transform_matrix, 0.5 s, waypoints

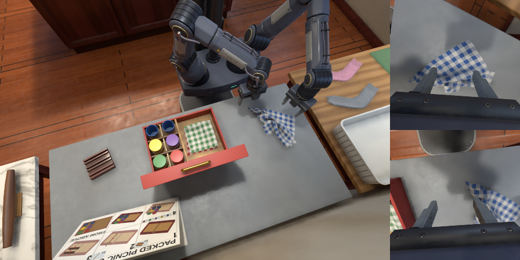R 371 24 920, 0 2 -100, 2 100 2, 70. L 468 203 910, 0 0 -100, 95 32 0, 70. Base. Camera 758 -345 1730, -36 10 -93, 30 95 -2
right matrix: -1.000 0.017 0.001 0.371 0.017 1.000 0.019 0.024 0.000 0.019 -1.000 0.920; gripper: 0.070
left matrix: -0.323 0.946 -0.005 0.468 0.946 0.323 -0.001 0.203 0.001 -0.005 -1.000 0.910; gripper: 0.070
base: 0.000 0.000 0.000

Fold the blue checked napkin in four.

right matrix: -0.996 0.093 0.002 0.347 0.093 0.996 0.001 0.058 -0.002 0.001 -1.000 0.902
left matrix: 0.034 0.999 -0.004 0.519 0.999 -0.034 0.001 0.225 0.001 -0.004 -1.000 0.906
